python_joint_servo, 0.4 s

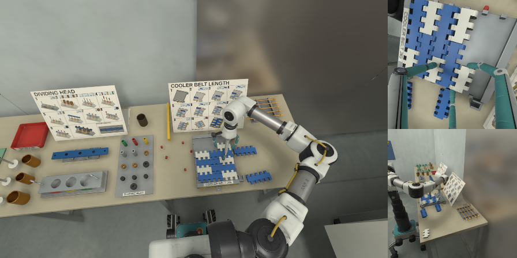R joints 82 54 -85 98 -87 95 -122, 457 -216 41, -20 5 -98, 95 -24 -20, 88, tips 0 -52 199, 42 25 199, -42 25 199. Torso joints 365. Base. Head -6 60. Camera 69 -16 993, 49 -5 -87, -10 -99 0
arm.servo_j([1.425, 0.942, -1.476, 1.711, -1.514, 1.650, -2.128])
arm.gripper.move(0.088)
arm.move_thumb(0.000, -0.052, 0.199)
arm.move_index(0.042, 0.025, 0.199)
arm.move_middle(-0.042, 0.025, 0.199)
torso.move(0.365)
base.move(0.000, 0.000, 0.000)
head.move(-0.100, 1.050)

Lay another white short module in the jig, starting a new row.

arm.servo_j([1.424, 0.945, -1.475, 1.723, -1.513, 1.650, -2.119])
arm.gripper.move(0.077)
arm.move_thumb(0.000, -0.056, 0.199)
arm.move_index(0.037, 0.028, 0.199)
arm.move_middle(-0.038, 0.028, 0.199)
